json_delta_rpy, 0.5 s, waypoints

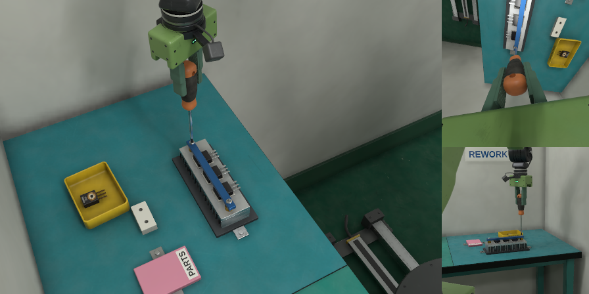R 790 -56 215, 0 0 -100, 48 88 0, 31. Base. Camera 625 533 769, 12 -64 -76, -99 -17 -1

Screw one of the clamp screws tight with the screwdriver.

{"arm": {"position": {"x": -0.5, "y": -0.1, "z": -4.0}, "rotation": {"roll": 0.5, "pitch": -0.1, "yaw": -9.0}, "grip": 0.02}, "base": {"forward": -0.2, "left": 0.3, "turn_left": 0.0}}
